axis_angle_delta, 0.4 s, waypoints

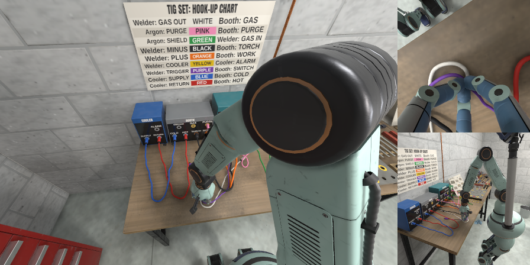R 282 151 33, 1 0 -100, 87 49 1, 0, tips 0 -6 148, 7 3 149, -5 4 149. Base. Head -8 46. Camera 52 199 685, 69 -10 -72, -14 -99 0

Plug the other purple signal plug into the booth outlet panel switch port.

position: -1.3 -1.4 -0.1; gripper: 0.4; thumb: 0.0 1.3 -0.7; index: -1.6 -0.8 -0.9; middle: 1.6 -1.0 -1.1
base: 0.0 0.0 0.0
